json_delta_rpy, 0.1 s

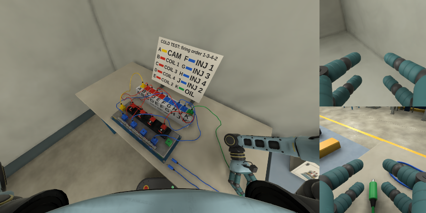R 101 -379 868, -94 1 -35, 1 100 0, 25, tips 19 -20 131, 19 21 131, -19 20 131, -19 -21 131. L 497 409 1521, 65 -14 75, 61 -49 -62, 30, tips 19 23 131, 19 -24 131, -19 -24 131, -19 23 131. Base. Head -2 52. Camera 127 -3 1469, 61 -2 -79, -4 -100 0

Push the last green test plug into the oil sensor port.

{"right": {"position": {"x": 0.4, "y": 0.2, "z": -5.0}, "rotation": {"roll": 0.0, "pitch": 0.2, "yaw": 0.0}, "grip": 0.12, "thumb": {"thumb_x": 0.0, "thumb_y": 5.8, "thumb_z": -2.5}, "index": {"index_x": 0.0, "index_y": -8.9, "index_z": -3.5}, "middle": {"middle_x": 0.0, "middle_y": -8.3, "middle_z": -3.5}, "ring": {"ring_x": 0.0, "ring_y": 8.8, "ring_z": -3.5}}}
